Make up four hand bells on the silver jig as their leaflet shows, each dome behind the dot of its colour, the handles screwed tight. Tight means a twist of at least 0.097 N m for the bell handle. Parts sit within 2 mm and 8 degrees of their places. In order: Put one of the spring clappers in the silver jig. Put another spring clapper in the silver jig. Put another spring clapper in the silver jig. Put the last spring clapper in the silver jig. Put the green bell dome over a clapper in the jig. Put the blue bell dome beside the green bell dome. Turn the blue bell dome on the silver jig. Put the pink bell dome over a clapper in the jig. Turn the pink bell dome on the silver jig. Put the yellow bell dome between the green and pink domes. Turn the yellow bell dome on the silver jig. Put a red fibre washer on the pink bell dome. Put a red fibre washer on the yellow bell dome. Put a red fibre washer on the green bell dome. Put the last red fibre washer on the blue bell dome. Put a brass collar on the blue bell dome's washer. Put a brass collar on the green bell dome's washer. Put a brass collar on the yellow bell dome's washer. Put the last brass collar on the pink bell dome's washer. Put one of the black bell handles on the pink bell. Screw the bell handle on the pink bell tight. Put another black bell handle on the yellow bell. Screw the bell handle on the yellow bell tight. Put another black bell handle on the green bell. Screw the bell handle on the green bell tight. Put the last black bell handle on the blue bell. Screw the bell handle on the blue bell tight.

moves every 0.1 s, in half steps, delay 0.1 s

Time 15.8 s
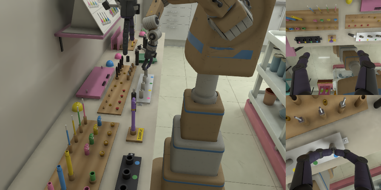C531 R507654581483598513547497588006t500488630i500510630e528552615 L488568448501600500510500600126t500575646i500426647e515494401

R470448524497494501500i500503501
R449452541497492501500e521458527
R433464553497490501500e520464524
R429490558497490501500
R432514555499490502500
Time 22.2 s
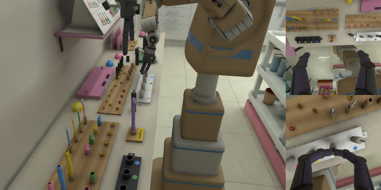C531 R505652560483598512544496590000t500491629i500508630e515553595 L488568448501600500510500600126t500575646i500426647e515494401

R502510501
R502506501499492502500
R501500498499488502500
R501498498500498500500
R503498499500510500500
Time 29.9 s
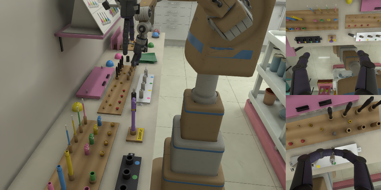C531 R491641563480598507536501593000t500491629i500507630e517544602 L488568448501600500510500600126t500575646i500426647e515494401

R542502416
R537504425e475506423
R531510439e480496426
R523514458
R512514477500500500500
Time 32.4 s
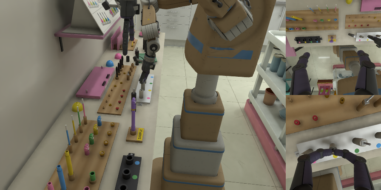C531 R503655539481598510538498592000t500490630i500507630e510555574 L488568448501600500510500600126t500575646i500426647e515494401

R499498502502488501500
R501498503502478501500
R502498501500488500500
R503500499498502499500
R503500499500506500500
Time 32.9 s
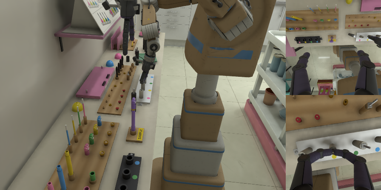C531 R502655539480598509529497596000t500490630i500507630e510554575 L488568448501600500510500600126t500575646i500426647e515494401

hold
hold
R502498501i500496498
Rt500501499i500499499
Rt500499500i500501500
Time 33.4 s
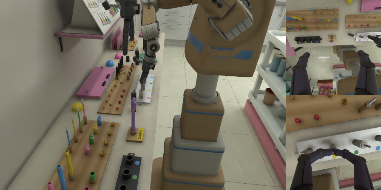C531 R503655539481598510532497595000t500490630i500507630e510554574 L488568448501600500510500600126t500575646i500426647e515494401

R502494501t500496500i500503500
R502484501t500494501i500505500
R502474501t500493500i500508500
R503462503497498501500t500497500i500506500
R499458508493496501500i500503500
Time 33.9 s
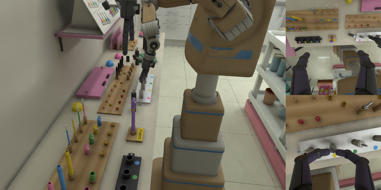C531 R502651539481598509532497595014t500483630i500514630e509552575 L488568448501600500510500600126t500575646i500426647e515494401

R483466528495496502500t500501500
R467480551497494501500
R454490569500494500500
R446494577500494500500
R445496581500492500500
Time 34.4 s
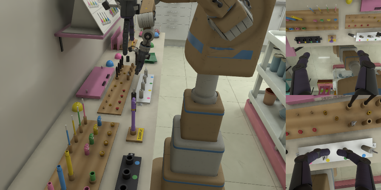C531 R494645551479598505527500596015t500484630i500515631e512546588 L488568448501600500510500600126t500575646i500426647e515494401

R446496577500492500500
R452500569500494500500
R462504557500496500500
R475514537500496500500
R487522519499494502500
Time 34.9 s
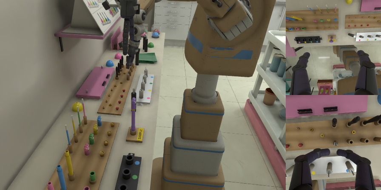C531 R480646569480598504521500598015t500484630i500515631e518544602 L488568448501600500510500600126t500575646i500426647e515494401

R497520507
R501514503
R504506500e495502491
hold
hold
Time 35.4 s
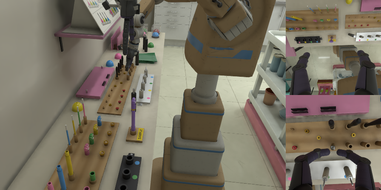C531 R479651571479598503519501598015t500484630i500515631e518546602 L488568448501600500510500600126t500575646i500426647e515494401

R503498499
hold
R503506499503500499500
R503516499
R503526499
R502528501
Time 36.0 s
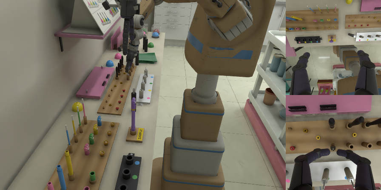C531 R479654571480598504519499598015t500484630i500515631e517547601 L488568448501600500510500600126t500575646i500426647e515494401

R502522501
R503512499t500505500i500495500
R503504499
R503500499i500495500
Rt500504500i500495500
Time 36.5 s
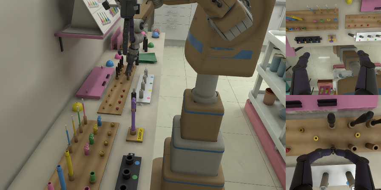C531 R479659571480598504519499598008t500488630i500512631e517551600 L488568448501600500510500600126t500575646i500426647e515494401

R502498501i500495500
Rt500504500i500495500
Rt500500499i500498499
Rt500502497i500496496
Ri500495496
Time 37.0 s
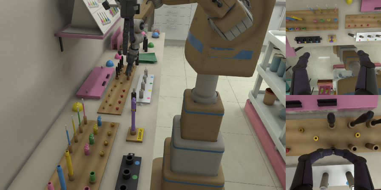C531 R479659571480598504519500598002t500490630i500508631e517552600 L488568448501600500510500600126t500575646i500426647e515494401

R503496499t500504498i500494497
R503484499
R503470499
R503460499
R503456499
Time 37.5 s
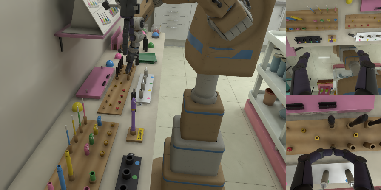C531 R480655571480598504519500598000t500491630i500507630e517550601 L488568448501600500510500600126t500575646i500426647e515494401

R504462491
R510472478
R521478452
R530482428498500499500
R536486413
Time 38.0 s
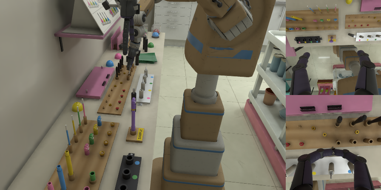C531 R482647565479598504519500598000t500491630i500507630e516544600 L488568448501600500510500600126t500575646i500426647e515494401

R539488406500500500500
R540488404
R537486405
R539486406
R540488408
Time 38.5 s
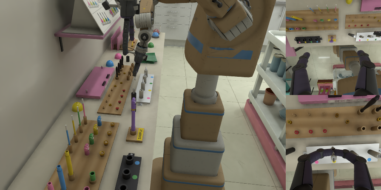C531 R491644540479598503519501598000t500491630i500507630e510546582 L488568448501600500510500600126t500575646i500426647e515494402

R536490418
R530492432e498500429
R521498452
R514506469
R508512486
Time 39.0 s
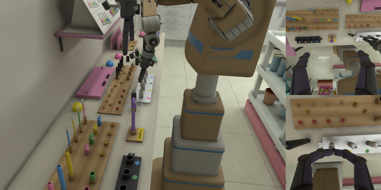C531 R500643519480598504519500598000t500491630i500507630e508547562 L488568448501600500510500600126t500575646i500426647e515494402

R504512500
R504508502
hold
hold
hold
hold
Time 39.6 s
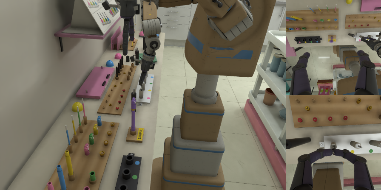C531 R500646517480598504519500598000t500491630i500507630e509549559 L488568448501600500510500600126t500575646i500426647e515494401

hold
R502498505
hold
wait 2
R504506502503506499500
R504518502506510501500
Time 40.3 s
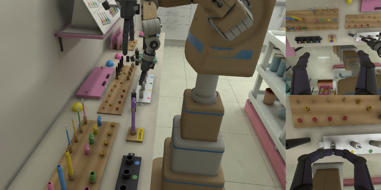C531 R500646518480598504519500598000t500491630i500507630e509549560 L488568448501600500510500600126t500575646i500426647e515494401

R504528502504508500500
R504532502
R503526503
R501516503499498502500
R502508501499492502500
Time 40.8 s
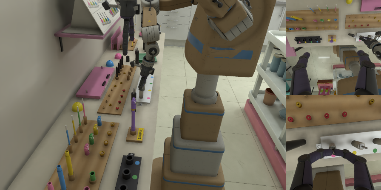C531 R500653518481598508524497597000t500491630i500507630e510554556 L488568448501600500510500600126t500575646i500426647e515494401

R502502501500488500500
R502498501500498500500
R502498501500510500500
R504498502500516500500
R505498502500518500500
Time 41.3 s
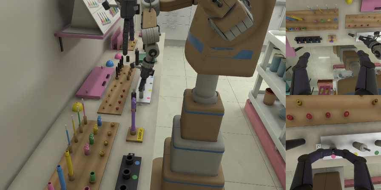C531 R500655518481598507522497597000t500491630i500507630e510555556 L488568448501600500510500600126t500575646i500426647e515494401

R503498503
hold
R501498503499488502500
R501498503499478502500
R502498501500488500500
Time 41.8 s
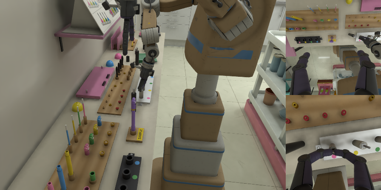C531 R500655518481598508527497596000t500491630i500507630e510556556 L488568448501600500510500600126t500575646i500426647e515494401

R504500502500504500500
hold
hold
hold
Rt500502499i500495497
R501496503t500501500i500498499
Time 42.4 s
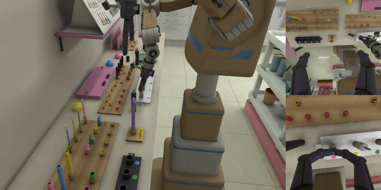C531 R501655518480598507524497597000t500491630i500507630e510556556 L488568448501600500510500600126t500575646i500426647e515494401

Rt500499500i500501500
R502494501t500497500i500503500
R504484502t500495500i500505500
R504472502t500493500i500508500
R502460501t500496500i500506500
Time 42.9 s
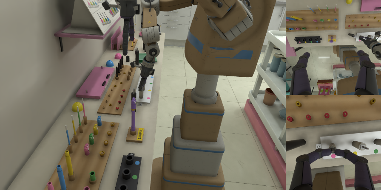C531 R500653518480598507524497597008t500486630i500511630e510555556 L488568448501600500510500600126t500575646i500426647e515494401

R502454501t500499500i500503500
R504464502
R503476503
R502488501
R502494501
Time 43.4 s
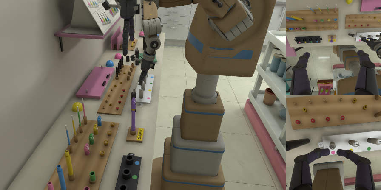C531 R501644518480598507524498597015t500484630i500515630e509549558 L488568448501600500510500600126t500575646i500426647e515494401

hold
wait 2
Rt500493506i500507506
Rt500476516i500524516
Rt500459517i500540517
Rt500456509i500545509
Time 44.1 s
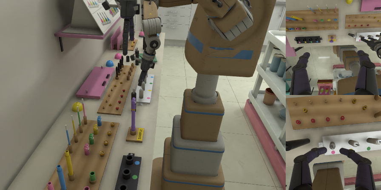C531 R500644518480598507524497597032t500475638i500524638e509548557 L488568448501600500510500600126t500575646i500426647e515494401

Rt500467501i500532502
Rt500481498i500521498
Rt500492498
hold
R502496501t500505499i500495499
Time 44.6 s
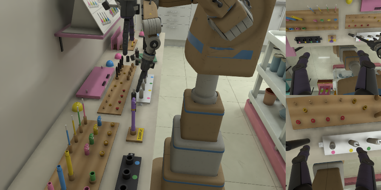C531 R500644518480598507524497597126t500426647i500574647e509549557 L488568448501600500510500600126t500575646i500426647e515494401

R502490501t500512500i500488500e499486497
R504482502t500513500i500489500e498472495
R504474502t500510500i500489500e498466495
R503472503t500506500i500489500
R501476503t500504500i500489500
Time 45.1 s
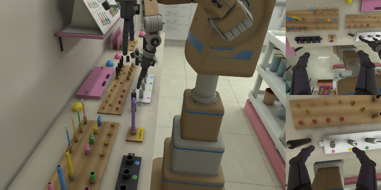C531 R501641518480598507524498597104t500440646i500561647e508544556 L488568448501600500510500600126t500575646i500426647e515495401

R501486503t500505500i500489500
Rt500506500i500490500
R502496501t500507500i500496500
Rt500508500i500496500
Rt500499500i500499500
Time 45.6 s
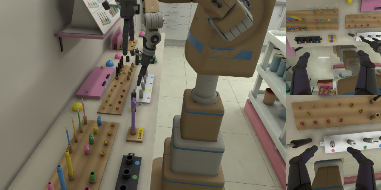C531 R500638518480598507524497597079t500450647i500546647e508541557 L488568448501600500510500600126t500575646i500426647e515495402

R504498502t500499500i500492499
Rt500502500i500499500 B500498500
Rt500505500 B500491500
Rt500505499 B501480500
Rt500502500i500496500 B501469500
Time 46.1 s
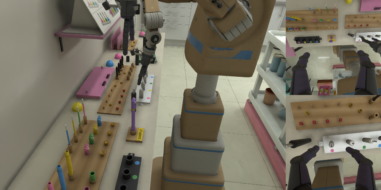C531 R501638520480598508524497597073t500454647i500543647e508541558 L488568450501600500510499600126t500575646i500426647e515495403

Rt500501500i500501500 B501460500
B501453500
Ri500502500 B501445500
B500439500
B501435500
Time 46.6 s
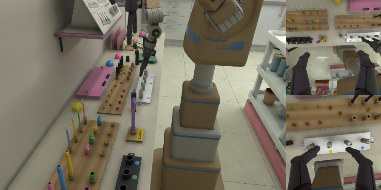C531 R503638546480598508524497597071t500455646i500543647e510541582 L490568476501600500510500600126t500575646i500426647e517494427

B501434500
B501434500
B501434501
B501440500
B501445500
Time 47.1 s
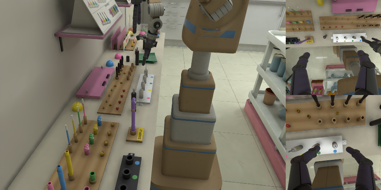C531 R506638582480598507524498597071t500455646i500543647e513541617 L494568512501600500509500600126t500575646i500426647e520495462

B501451500
B500460500
B500468500
B500478500
B500489500
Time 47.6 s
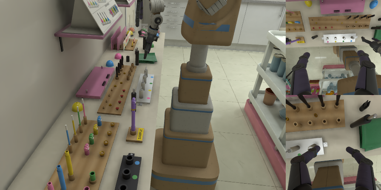C531 R508638605480598507524498597071t500455646i500543647e516541642 L496568535501600500510500600126t500575646i500426647e523495487

hold
hold
hold
hold
hold
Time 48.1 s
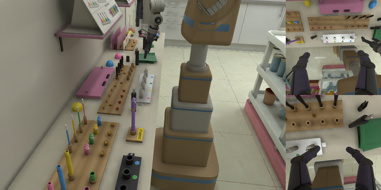C531 R508638606480598508524497597071t500455646i500543647e516541645 L496568536501600500509500600126t500575646i500426647e523495490

hold
hold
R503496503
R504488515498502499500
R506478531496506498500e497474531 Le498500504
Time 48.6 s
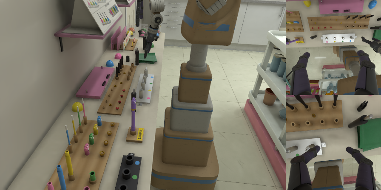C531 R508638606480598507524497597071t500455646i500543647e516541645 L496568536501600500510500600126t500575646i500426647e523495490

R510468557494512499500e498458558
R514460583493518497500e503456587
R517466599493520495500
R519480607495518496500
R518490608498518495500
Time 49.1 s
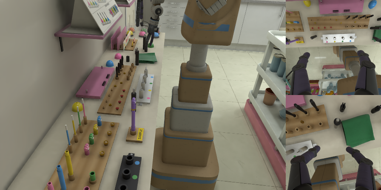C531 R511630624483598504535502593071t500455646i500543647e517532664 L496568536501600500510500600126t500575646i500426647e523494490

R516496608498520495500
R518498608498520495500
R519498611498520495500
R519498611499520493500
R518498608496520494500
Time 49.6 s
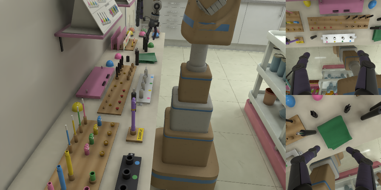C531 R516629656488599504554503584071t500455646i500543647e529531695 L496568536501600500510500600126t500575646i500426647e523494490

R516498608498520495500
R517498606498518495500
R517498606498518495500
R517496606498520495500
R518496608500520496500
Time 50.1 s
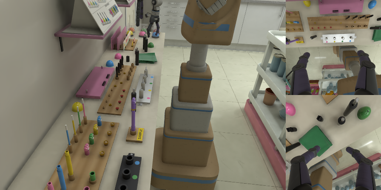C531 R520629686494600502568503573071t500455646i500543647e554534718 L496568537501600500510500600126t500575646i500426647e523494490

R517498606500518496500
R516506599500518496500
R515512594500518496500
R513518575499516497500
R510524557501512498500
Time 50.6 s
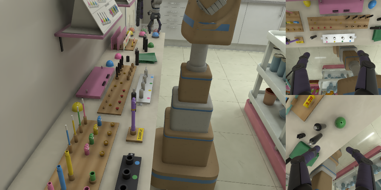C531 R524631712498600500579501561071t500455646i500543647e571537725 L496568537501600500510500600126t500575646i500426647e523495490

R506522531503508499500
R503514512
R501504503
hold
R503498497500500500500
